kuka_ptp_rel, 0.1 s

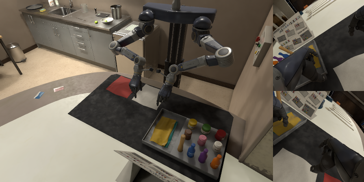R joints 46 61 -101 108 25 -70 74, 483 -95 119, 2 12 -99, 100 -2 2, 51, tips 15 1 125, 15 91 125, 7 43 74, -10 40 66, -21 39 60. L joints 35 87 -118 106 34 -53 98, 489 85 120, 2 -12 -99, -100 5 -2, 50, tips 15 -2 125, 16 -91 126, 6 -43 75, -10 -40 66, -22 -39 59. Torso joints 789. Base. Camera 1310 350 989, -65 -36 -67, -45 89 -4

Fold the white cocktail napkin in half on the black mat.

R: GRIP(50.5)
L: PTP_REL {A1 -0.04, A2 -0.01, A3 0.01, A4 -0.05, A5 0.03, A6 0.01, A7 -0.02}
L: GRIP(50.2)
SET_base({forward -25.9, left -3.2, turn_left -0.79})
